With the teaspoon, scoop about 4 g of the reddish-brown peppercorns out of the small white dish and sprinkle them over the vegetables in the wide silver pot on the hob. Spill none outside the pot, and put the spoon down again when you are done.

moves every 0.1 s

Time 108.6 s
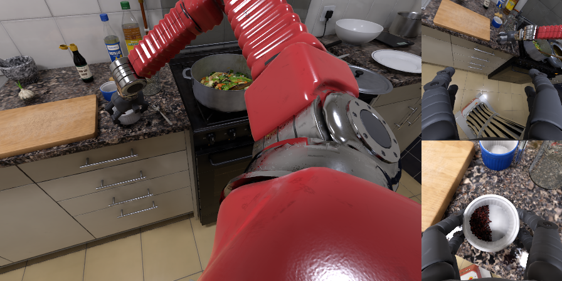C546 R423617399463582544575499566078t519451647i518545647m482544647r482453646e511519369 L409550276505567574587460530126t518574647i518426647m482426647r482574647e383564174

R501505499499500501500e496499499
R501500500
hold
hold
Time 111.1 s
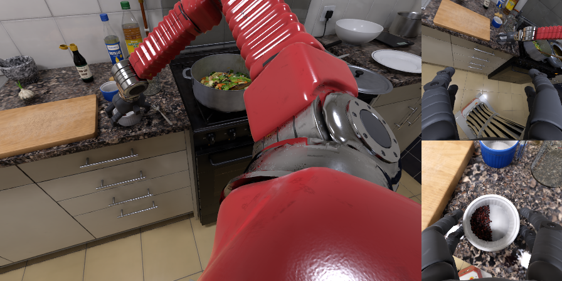C546 R423618399462582543575500566101t519442647i518559647m482558647r482441647e510518369 L409550276505567574587460530126t518574647i518426647m482426647r482574647e383564174

R501491499
R502482499
R503470498
R504464497
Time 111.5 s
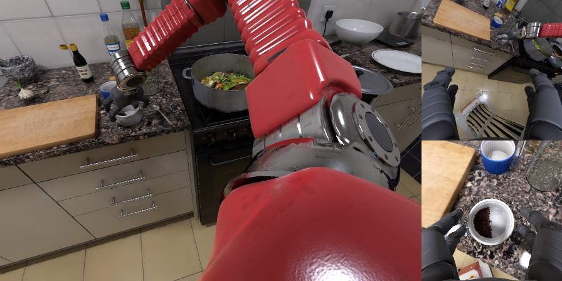C546 R424611399462582543575500566101t519442647i518559647m482558647r482441647e513515368 L409550276505567574587460530126t518574647i518426647m482426647r482574647e383564174

R504466496
R504476496
R502487498
hold
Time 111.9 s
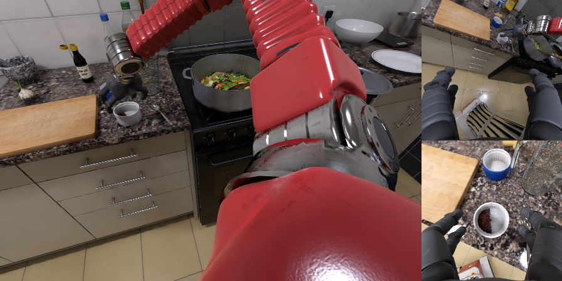C546 R425601398462582543575500566101t519442647i518559647m482558647r482441647e517510367 L409550276505567574587460530126t518574647i518426647m482426647r482574647e383564174

hold
R504493497t500503500i500499500r500501500
R509486493t500507500i500496500m500496500r500505500
R517476487t500510500i500493500m500493500r500508500
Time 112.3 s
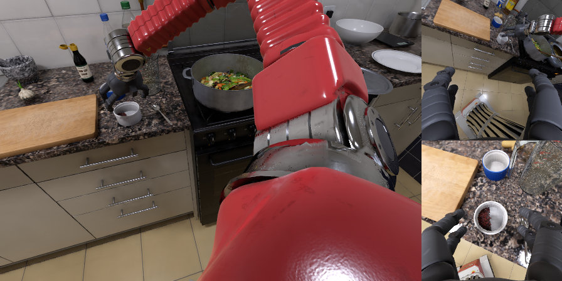C546 R427598396462582543575500566094t519446647i518557647m482557647r482444647e520509367 L409550276505567574587460530126t518574647i518426647m482426647r482574647e383564174

R524469482t500510500i500490500m500490500r500510500
R530466478i500489500m500489500r500511500
R534466476t500504500i500488496m500488496r500512495
R535468476t500503499i500488491m500488491r500512490
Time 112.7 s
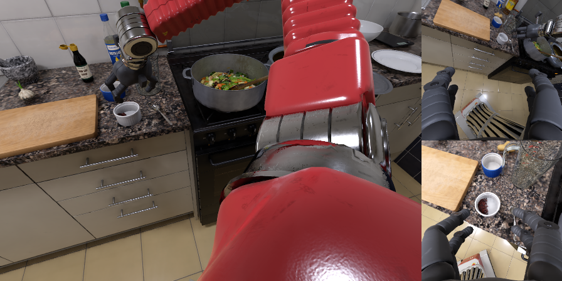C546 R438587388462582543575500566075t519454647i518545646m482545646r482455646e536507366 L409550276505567575587460530126t518574647i518426647m482426647r482574647e383564174

R533471477t500505496i500489487m500489487r500512486
R524479482t500506493i500490487m500490487r500510488
R516486488t500507490i500490492m500490492r500510493
R508493495t500509488i500490496m500490496r500510497
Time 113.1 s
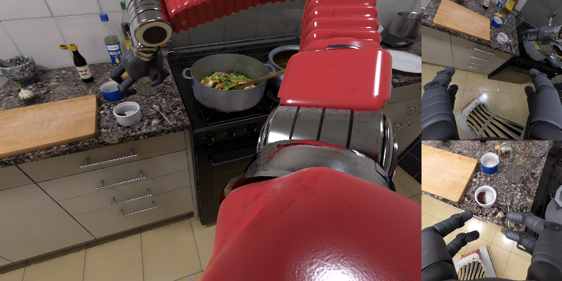C546 R448578381462582543575500566053t518461640i518531632m482531632r482470631e550511364 L409550276505567575587460530126t518574647i518426647m482426647r482574647e383564174

Rt500510490i500490499m500490499r500506499
Rt500509495i500495500m500494500r500505500
Rt500507498i500495500m500495500r500504500
Rt500506500
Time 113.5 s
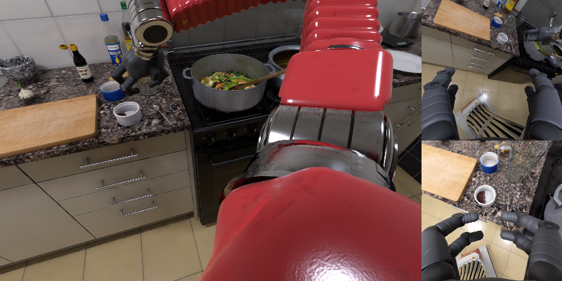C546 R449577380462582543575500566032t518473631i518522631m482522631r482478631e551512364 L409550276505567574587460530126t518574647i518426647m482426647r482574647e383564174

Rt500505500
R501498500t500503500
R503498502499502501500t500504498i500496498m500496498r500504498
R505498504498505502500t500501500i500501500m500500499r500501500
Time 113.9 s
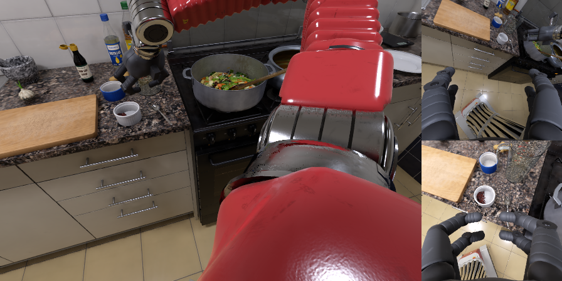C546 R449577381463582543577501564024t518478630i518519630m482519630r482480630e551512364 L409550276505567575587460530126t518574647i518426647m482426647r482574647e383564174

R506498507497508502500i500499500m500499500r500501500
R508498509497511503500t500501501i500502501m500502501r500499501
R510497511496513504500e507504499
R512498513494516506500e509506499
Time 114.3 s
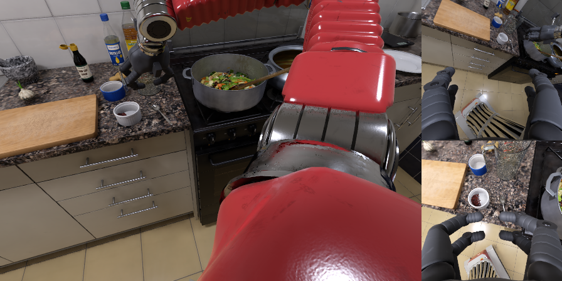C546 R453577385466583544586508551025t518479631i518520631m482520630r482480631e553514364 L409550276505567574587460530126t518574647i518426647m482426647r482574647e383564174

R514498514493518507500r500499500e509505498
R515500515492521507500
R516500515492523507500
R517501515491525508500e509513500
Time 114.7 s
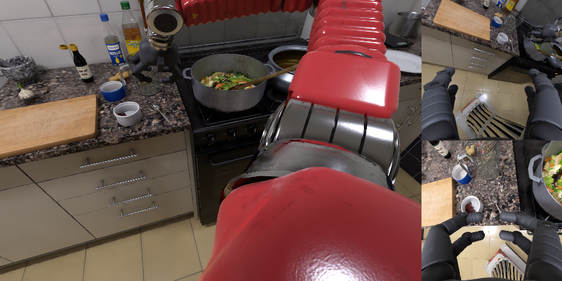C546 R459577391470584545595522521025t518480631i518520631m482520631r482479631e557518364 L409550276505567574587460530126t518574647i518426647m482426647r482574647e383564174

R518502515490527509500e510512499
R518503514489528510500
R518505513489529509500
R516507512488531510500e506517501
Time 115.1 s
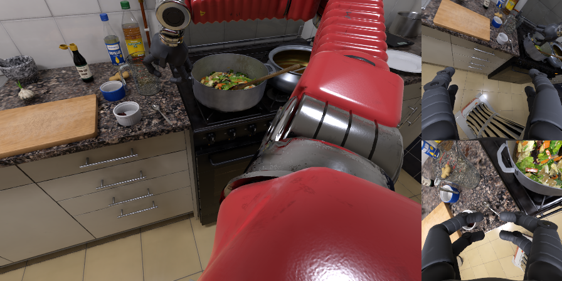C546 R466579397476588542591535478025t518480631i518520631m482520631r482479631e561523363 L409550276505567574587460530126t518574647i518426647m482426647r482574647e383564174

R515508510487531510500e506519501
R513509507487532510500e504521502
R511509505487531508500e500520503
R508510503487532508500e497521504
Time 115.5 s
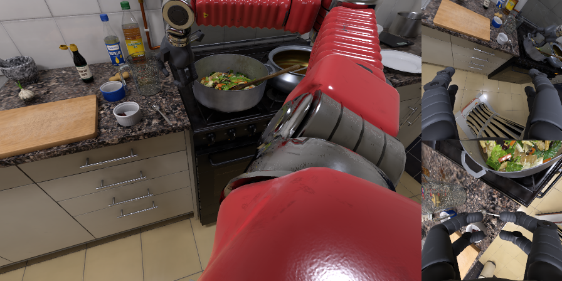C546 R471584400481592534566538435025t518480631i518520631m482520631r482479631e563531364 L409550276505567575587460530126t518574647i518426647m482426647r482574647e383564174

R505511501486532508500e496520504
R503510500486531507500e494519505
R501509498487530506500
R498508496488530505500
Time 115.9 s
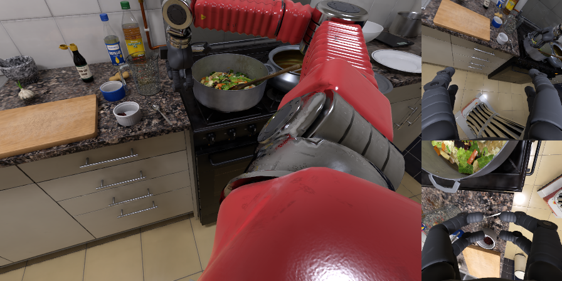C546 R471588399484596524527527408025t518480631i518520631m482520631r482479631e560539365 L409550276505567574587460530126t518574647i518426647m482426647r482574647e383564174

R495507495488530504500e487517505 Le500499500
R493506495488528503500e485513507
R491503494489528502500e484511506
R490502493490527501500e483509506
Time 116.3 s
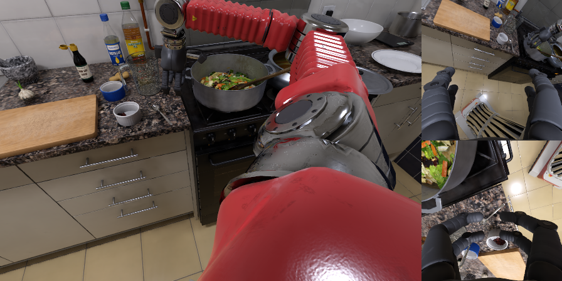C546 R468591397488598513488512401025t518480631i518520631m482520631r482479631e555544368 L409550276505567575587460530126t518574647i518426647m482426647r482574647e383564174

R490500493491525500500e482506506
R491498494492523500500e483504505
R491497494493522499500e482503505
R491496494494520498500e485501504
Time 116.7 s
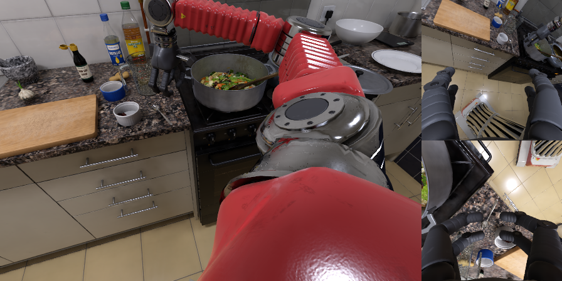C546 R464591394492600506457502410025t518480631i518520631m482520631r482479631e548547370 L409550276505567575587461530126t518574647i518426647m482426647r482574647e383564174

R490494494495519498500e484500504
R491493495497518498500e486500503
R493493495497515498500e486499503
R494493496498514498500e487496503
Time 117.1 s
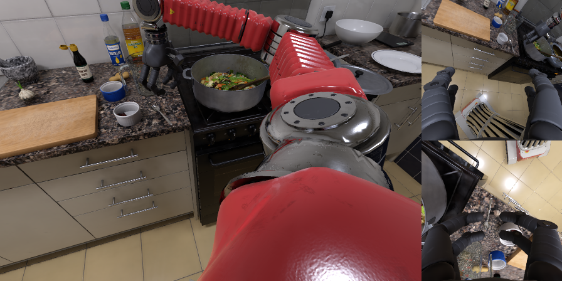C546 R461589392496600502436499423025t518480631i518520631m482520631r482479631e542546371 L409550276505567575587460530126t518574647i518426647m482426647r482574647e383564174

R495493496498512498500e490496502
R495493497499510498500e490495502
R497494498499508498500
R497495498499507499500
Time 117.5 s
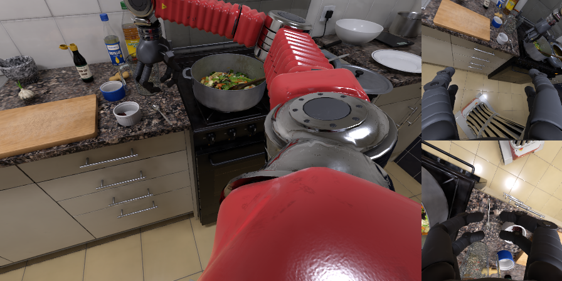C546 R459586391499600500426500433025t518480631i518520631m482520631r482479631e538544372 L409550276505567574587460530126t518574647i518426647m482426647r482574647e383564174

R498496498499505499500
R500497499500503499500
hold
hold
